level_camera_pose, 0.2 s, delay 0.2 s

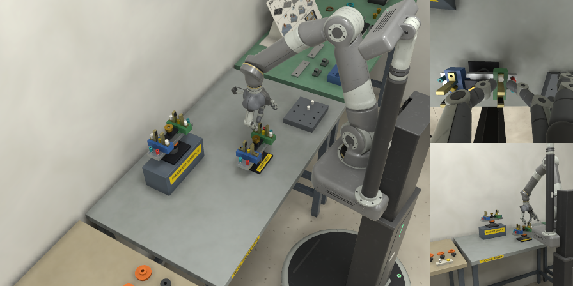R 87 1331 1503, 2 100 4, 54 -5 84, 19, tips 0 -22 175, 30 116 164, 0 21 178, -30 112 167. Base. Camera 1494, -4 69 72, 100 6 0
R522833626502600504554495584019t500500500i500500500m500500500r500500500 B500500500

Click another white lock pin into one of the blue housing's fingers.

R529821632502600504543496590023t500498501i500508493m500501500r500511491
